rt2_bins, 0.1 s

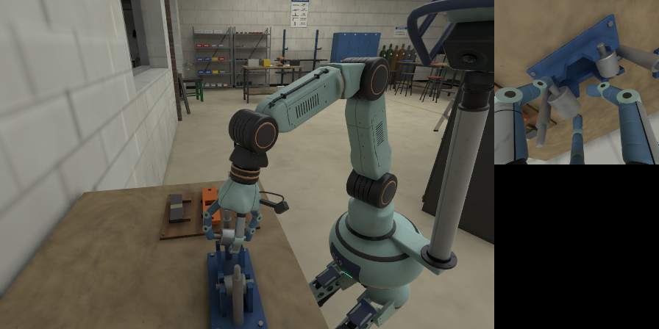R 499 88 124, 22 3 -97, 94 26 22, 66, tips 0 -49 147, 22 13 143, -41 26 146. Base. Camera 656 515 516, -38 -83 -41, -91 42 0

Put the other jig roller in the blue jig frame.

0 128 127 126 128 130 128 163 128 128 128 128 128 128 128 128 128 128 128 128
